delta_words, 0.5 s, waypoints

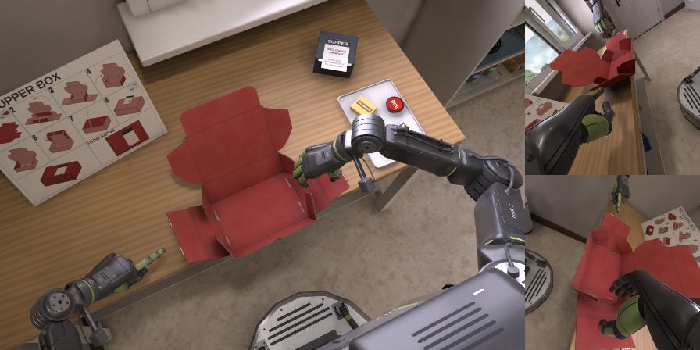R 148 959 380, 15 99 2, -98 15 -10, 54, tips 15 13 124, 21 81 125, 4 82 125, -12 83 122, -28 84 109. L -306 1029 150, 9 99 10, -67 13 -73, 0, tips 31 -83 87, 27 -144 97, 5 -40 64, -10 -38 59, -21 -38 54. Base. Camera 1885, 1 92 38, 100 -1 0

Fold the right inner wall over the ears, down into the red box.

R right 31 up 4 away 11 tipnear 1 tipleft 3 open 1t500500500m500500500r500500500l500500500 L right 0t500500500i501497496m500500500r500500500l501501501 B500500500
